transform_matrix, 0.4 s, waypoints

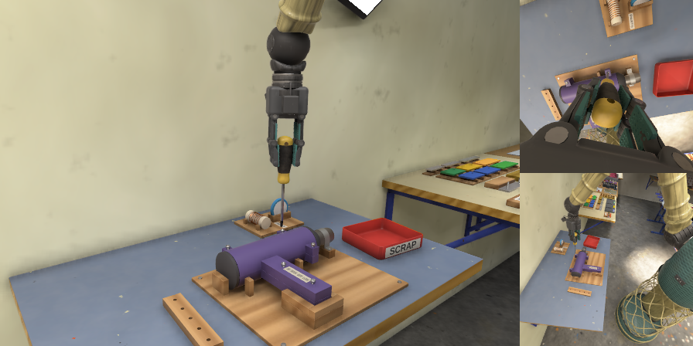R 622 -553 231, -1 4 -100, -86 -50 -1, 31. Base. Camera 344 240 411, 38 -89 -25, -92 -39 1
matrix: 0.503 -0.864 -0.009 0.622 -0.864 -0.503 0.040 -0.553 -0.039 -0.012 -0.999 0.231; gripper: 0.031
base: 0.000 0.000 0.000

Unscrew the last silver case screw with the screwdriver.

matrix: -0.397 -0.917 0.027 0.625 -0.917 0.398 0.033 -0.553 -0.041 -0.012 -0.999 0.231; gripper: 0.022
